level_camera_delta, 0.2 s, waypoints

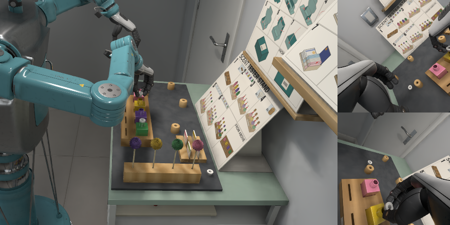R -24 595 1104, 0 100 0, 72 0 70, 13, tips 15 32 125, 24 62 125, 6 57 126. L -110 503 1295, 0 100 0, -99 0 -11, 50, tips 15 -14 124, 24 -79 125, 6 -79 126. Base. Camera 715, 7 52 85, 99 -13 0

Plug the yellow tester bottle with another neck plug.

R498506498497500501487t500504499i499500500m500497499 L500500500500500500499t500500500i500500500
